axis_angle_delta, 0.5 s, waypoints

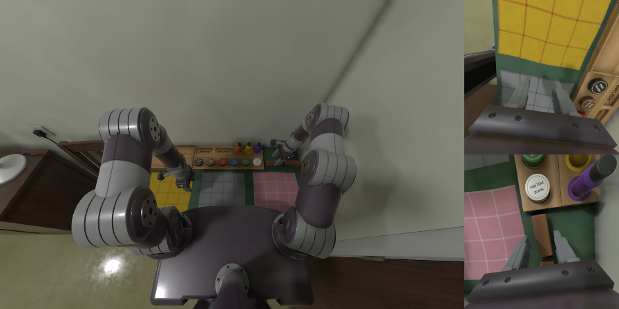R 467 -253 67, -1 26 -97, 100 5 1, 48. L 296 211 113, -1 -1 -100, 100 1 -1, 45. Base. Head 0 58. Camera 12 0 849, 53 0 -85, 0 -100 0

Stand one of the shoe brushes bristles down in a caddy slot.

right position: -0.1 0.0 -3.6
left position: 0.0 0.0 0.0; rotation: 0.07 0.99 0.11 0.1
